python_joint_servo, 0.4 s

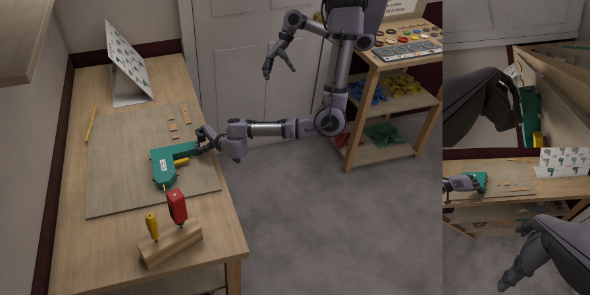R joints -29 1 136 -157 91 -165, 222 -64 1049, -37 43 -82, 92 6 -39, 96, tips 15 -12 123, 26 105 124, 5 106 125, -16 106 122, -40 102 103. L joints -8 22 88 92 -32 -141, 500 303 920, 85 11 -51, -22 96 -15, 0, tips 15 -35 108, 22 -56 110, 5 -43 68, -12 -41 60, -27 -38 55. Torso joints 730. Base. Camera 133 1263 1846, 19 -71 -68, -97 -23 -4
right.servo_j([-0.503, 0.023, 2.379, -2.734, 1.584, -2.882])
right.gripper.move(0.096)
right.move_thumb(0.015, -0.012, 0.123)
right.move_index(0.026, 0.105, 0.124)
right.move_middle(0.005, 0.106, 0.125)
right.move_ring(-0.016, 0.106, 0.122)
right.move_little(-0.040, 0.102, 0.103)
left.servo_j([-0.133, 0.379, 1.541, 1.600, -0.565, -2.455])
left.gripper.move(0.000)
left.move_thumb(0.015, -0.035, 0.108)
left.move_index(0.022, -0.056, 0.110)
left.move_middle(0.005, -0.043, 0.068)
left.move_ring(-0.012, -0.041, 0.060)
left.move_little(-0.027, -0.038, 0.055)
torso.move(0.730)
base.move(0.000, 0.000, 0.000)

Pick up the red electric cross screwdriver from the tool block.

left.gripper.move(0.006)
left.move_thumb(0.015, -0.031, 0.108)
left.move_index(0.022, -0.062, 0.110)
left.move_middle(0.005, -0.043, 0.071)
left.move_ring(-0.012, -0.041, 0.063)
left.move_little(-0.027, -0.038, 0.057)
